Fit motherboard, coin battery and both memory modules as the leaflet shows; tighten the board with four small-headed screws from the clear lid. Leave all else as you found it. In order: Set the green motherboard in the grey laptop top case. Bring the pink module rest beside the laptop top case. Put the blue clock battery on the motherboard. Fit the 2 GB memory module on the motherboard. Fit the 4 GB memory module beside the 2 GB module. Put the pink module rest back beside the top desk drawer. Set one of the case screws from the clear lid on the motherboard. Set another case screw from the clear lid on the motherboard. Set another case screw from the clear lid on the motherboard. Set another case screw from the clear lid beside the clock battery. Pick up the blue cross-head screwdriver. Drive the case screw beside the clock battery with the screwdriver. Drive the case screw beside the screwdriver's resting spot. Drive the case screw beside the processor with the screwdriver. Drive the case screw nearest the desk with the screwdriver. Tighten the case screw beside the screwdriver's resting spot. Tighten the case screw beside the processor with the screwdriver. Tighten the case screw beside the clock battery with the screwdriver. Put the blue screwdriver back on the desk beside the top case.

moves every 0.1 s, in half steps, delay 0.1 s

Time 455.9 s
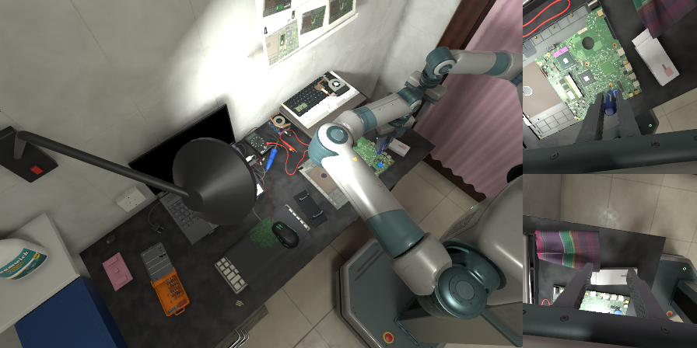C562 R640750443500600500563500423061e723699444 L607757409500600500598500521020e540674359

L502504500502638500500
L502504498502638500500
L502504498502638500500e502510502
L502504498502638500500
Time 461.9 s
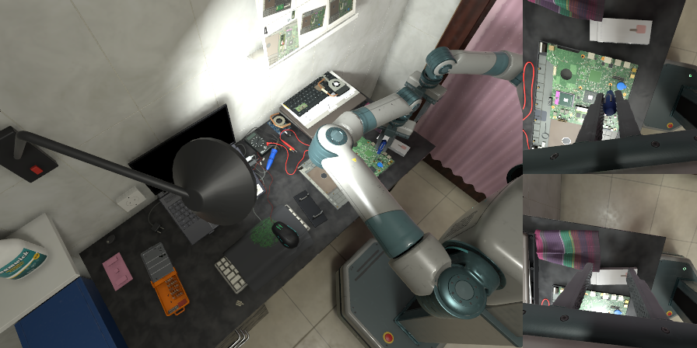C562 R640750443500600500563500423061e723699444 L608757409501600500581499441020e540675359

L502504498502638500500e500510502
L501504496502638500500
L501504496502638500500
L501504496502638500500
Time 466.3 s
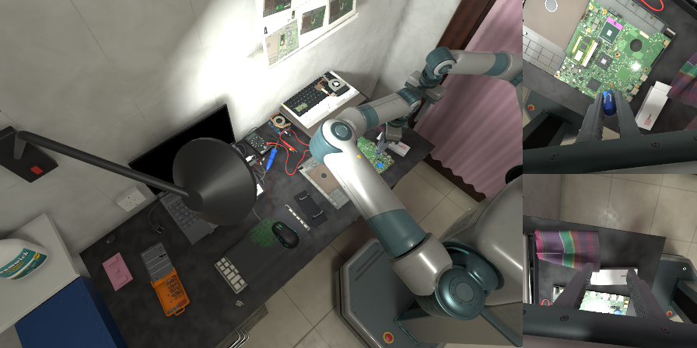C562 R640750443500600500563500423061e723700444 L606757408500600500512500599020e541668358

L500504500500602500500e498518502
L498504500500630500500
L500504500500638500500
L500504500500638500500
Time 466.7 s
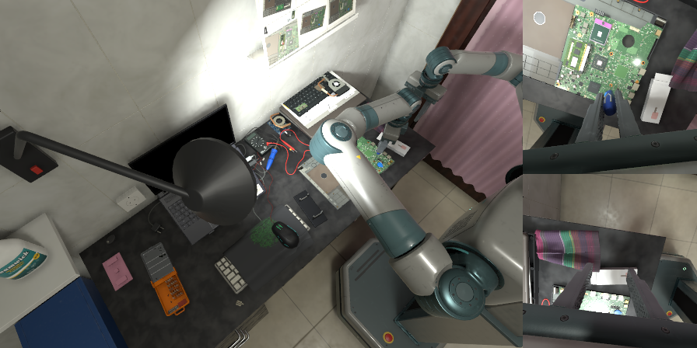C562 R640750443500600500563500423061e723700444 L607757409500600500548500588019e541670359

L500504500500638500500e501522504
L500504500500638500500
L502504500500638500500
L502504500500638500500e503518504
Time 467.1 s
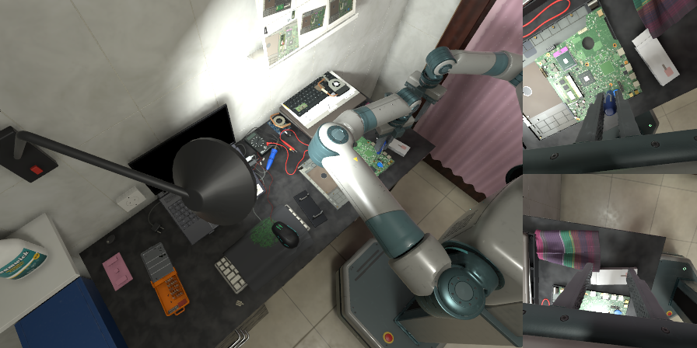C562 R640750443500600500563500423061e723700444 L607757409500600500598500521019e540673359

L502504500500638502500
L502504498500638500500
L502504498502638500500e500514502
L502504498502638500500
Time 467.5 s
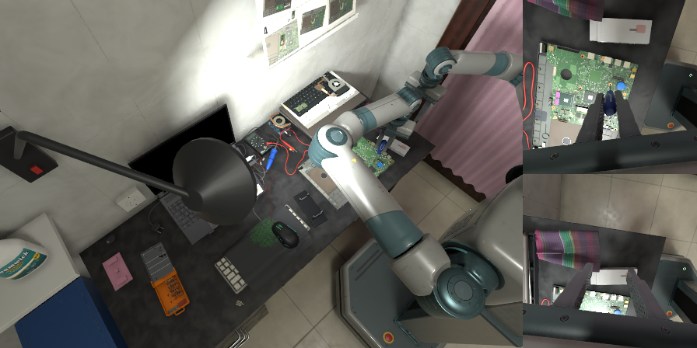C562 R640750443500600500563500423061e723700444 L607757409500600500580499441019e540676359

L501504496502638500500
L501504496502636500500e502510502
L501504496502636500500
L501504496502638500500
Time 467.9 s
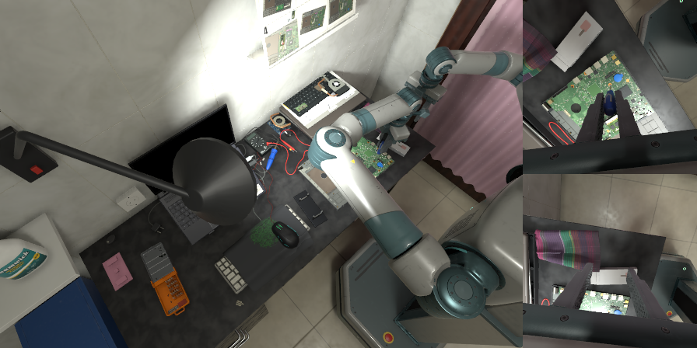C562 R640750443500600500563500423061e723700444 L608757409501600499508499400019e540677359

L501504496502638500500
L499504496502638500500e498514500
L499504496502636498500
L497504494502636498500
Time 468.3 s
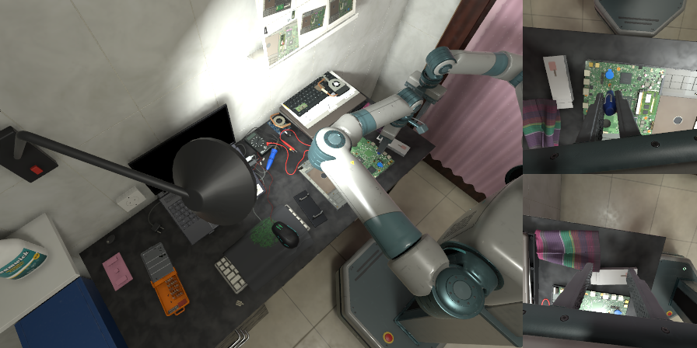C562 R640750443500600500563500423061e723700444 L608757408500600499430499428019e540679359

L497504494500636498500e498508498
L497504496500638498500
L498504498500636500500
L498504498500608500500
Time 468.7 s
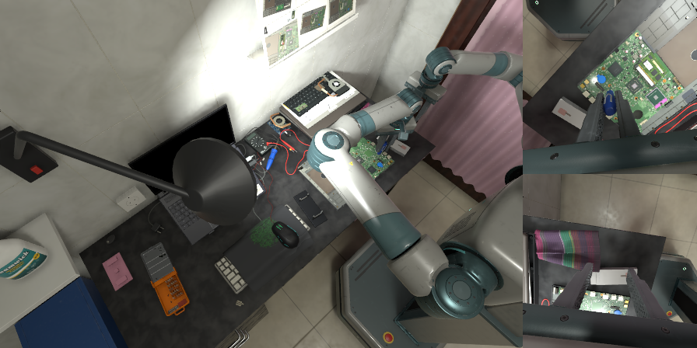C562 R640750443500600500563500423061e723701444 L607757408500600499400500505019e539679359

L499504496500562498500
hold
hold
L502504498500500500500
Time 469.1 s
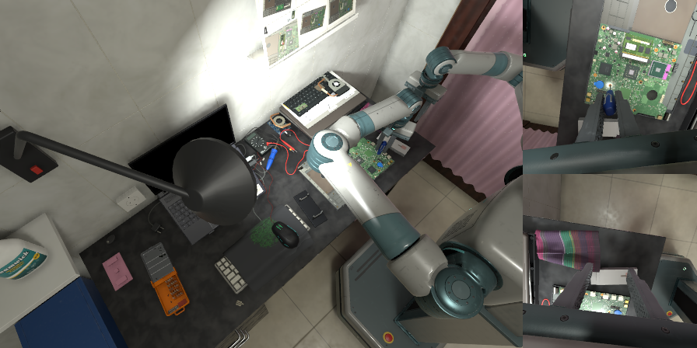C562 R640750443500600500563500423061e723701444 L607757408500600500414500551019e539681359

hold
hold
L500502498500470498500
L502500498500424498500
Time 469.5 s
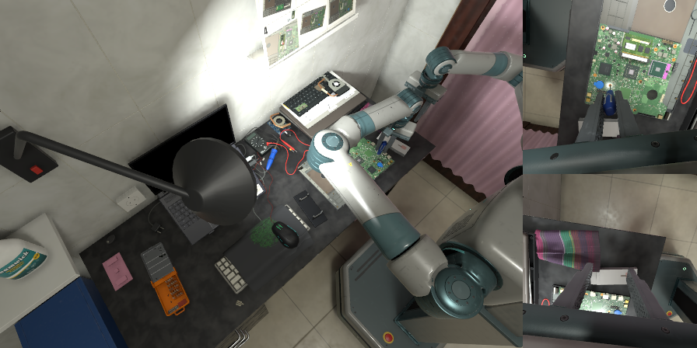C562 R640750443500600500563500423061e723701444 L607757408499600500414499551019e539681359

L502500498502384498500
L504500499500368500500e505496503
L504500499500364500500
L504500499500362500500
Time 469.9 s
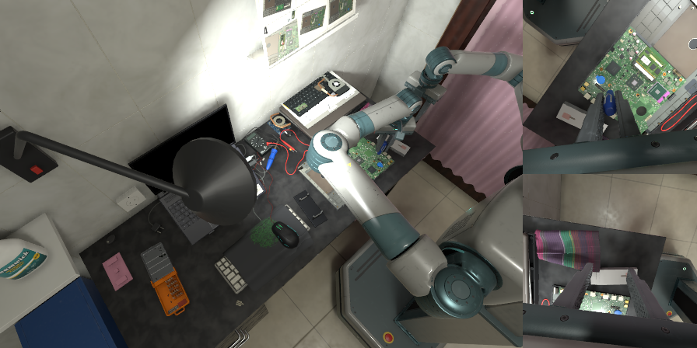C562 R640750443500600500563500423061e723700444 L607757408500600500400500495019e539681359

L502500500502362500500e504492501
L502500502502364500500
L500500502500364500500
L500500502500364500500
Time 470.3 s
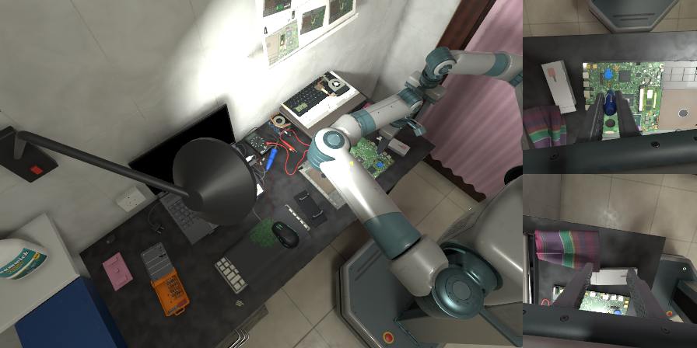C562 R640750443500600500563500423061e723701444 L608757408500600500438500422019e540679359

L500500502502364500500e500496500
L498500502502364500500
L498500500502364500500e500492500
L498500500502364500500
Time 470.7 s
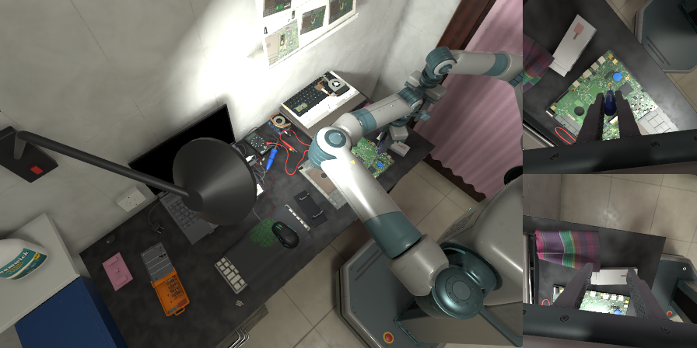C562 R640750443500600500563500423061e723700444 L608757409500600500518500402019e540677359

L498500500502364500500e502488500
L496500501502364500500
L496500499502364500500
L495500497502364500500e502488500
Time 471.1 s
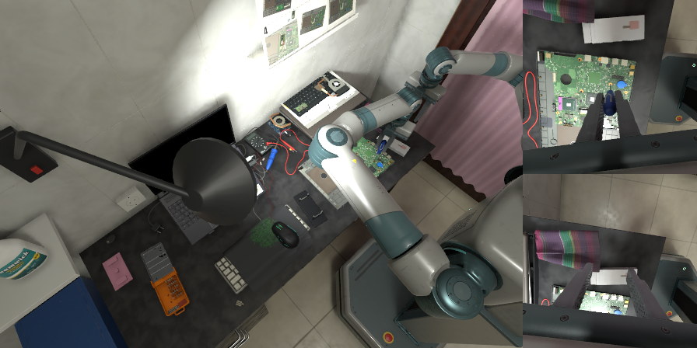C562 R640750443500600500563500423061e723701444 L607757409500600500586500448019e540675359

L495500497502364500500
L497500496500364500500
L497500494500364500500e504488501
L497500494500364500500
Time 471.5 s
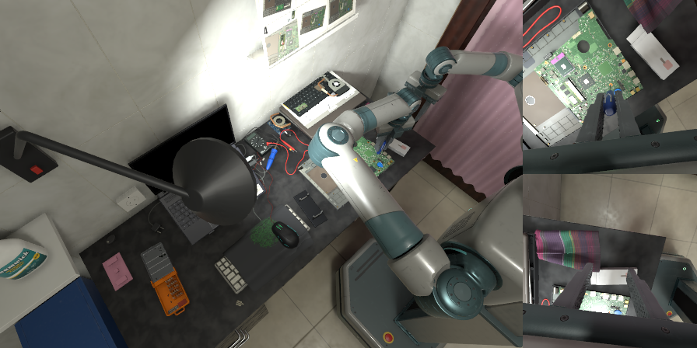C562 R640750443500600500563500423061e723701444 L607757409500600500595500530019e540673358

L499500494500364500500
L499500494500362500500e509486503
L501500494500364500500
L501500494500406500500
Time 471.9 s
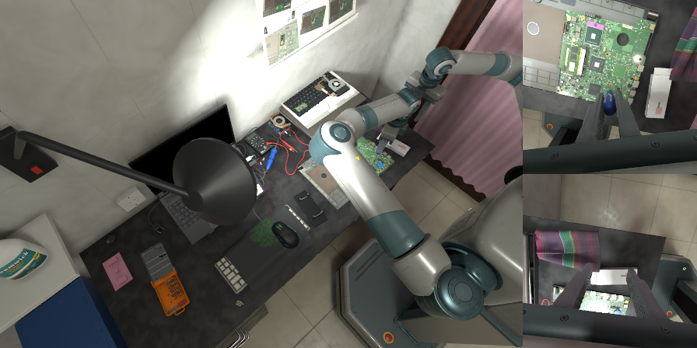C562 R640750443500600500563500423061e723700444 L606757409500600500540500592019e541670358

L501504496500496500500
L500504498500578500500e501516504
L500504500500622500500
L500504500498634500500
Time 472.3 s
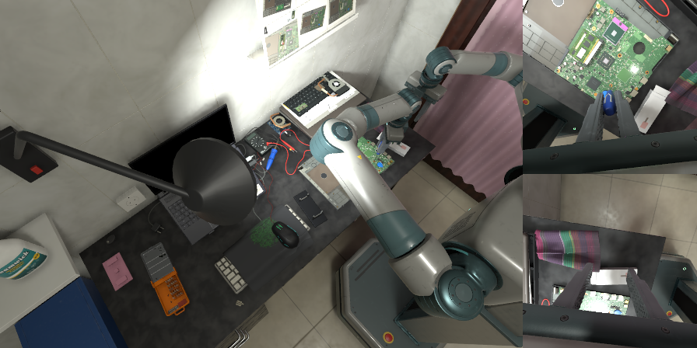C562 R640750443500600500563500423061e723700444 L606757408499600500522500598019e541669358

L500504502498638500500e498524502
L500504502500638500500
L500504500500638500500
L502504500500638500500e500516502
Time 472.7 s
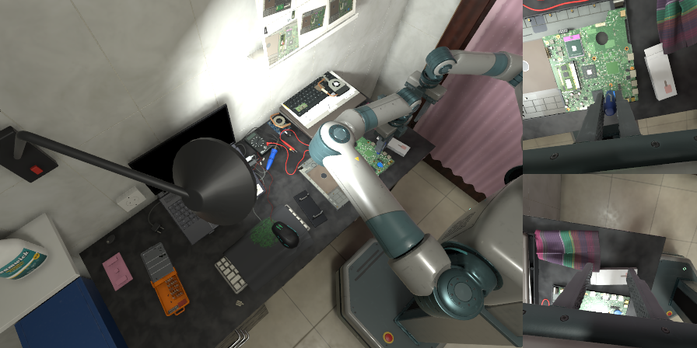C562 R640750443500600500563500423061e723701444 L607757409500600500587500549019e540672359

L502504500500638500500
L502504500500638500500
L502504498502638500500
L502504498502638500500e500514502
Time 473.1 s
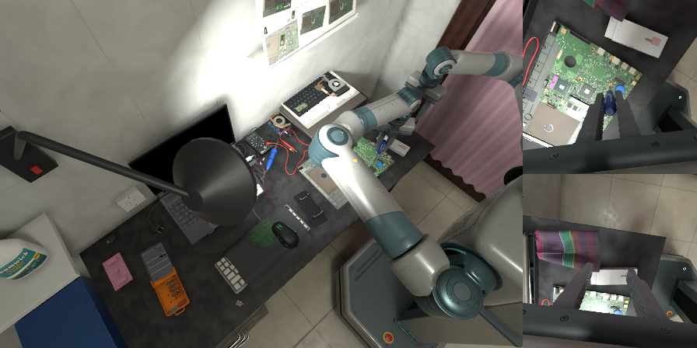C562 R640750443500600500563500423061e723701444 L607757409500600500594499467019e540675359

L502504498502638500500
L502504498502638502500
L501504496502638502500
L501504496502638500500e500514502
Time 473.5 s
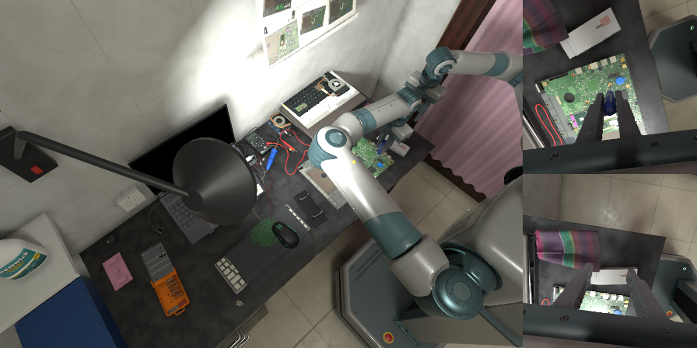C562 R640750443500600500563500423061e723701444 L608757409501600500538499407019e540677359

L499504496502638500500
L499504496502638500500
L499504496502638500500e498514500
L499504496500638500500
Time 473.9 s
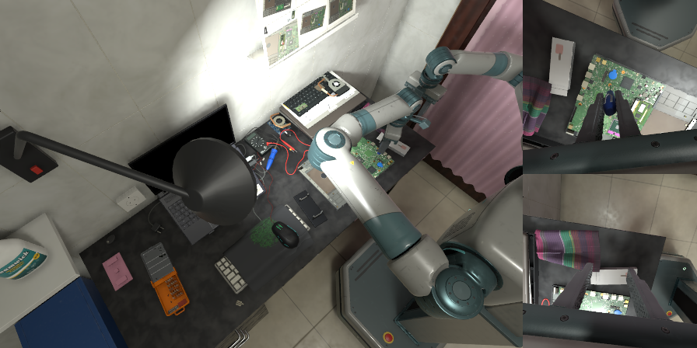C562 R640750443500600500563500423061e723701444 L608757408500600499455500411019e540679359

L499504496500638498500
L497504496502636498500e495508497
L497504496502636498500
L497504496502636498500
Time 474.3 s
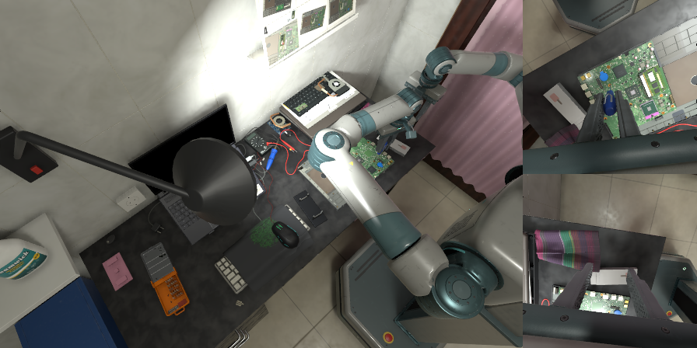C562 R640750443500600500563500423061e723700444 L608757408500600499403499476019e540680359

L497504496500624498500
L499504496500580498500
L500504498500538498500
hold
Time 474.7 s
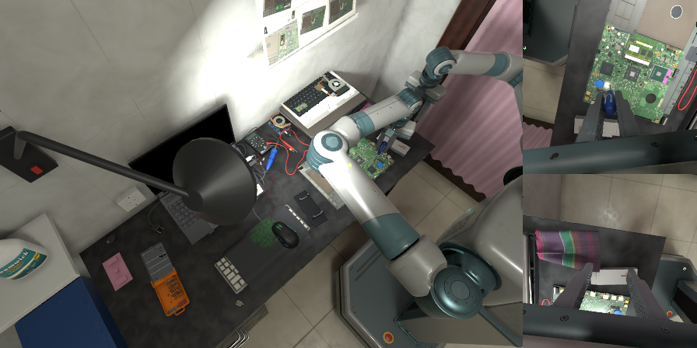C562 R640750443500600500563500423061e723701444 L607757408500600499412500547019e539681359

L502504498500502500500
hold
hold
L500498498
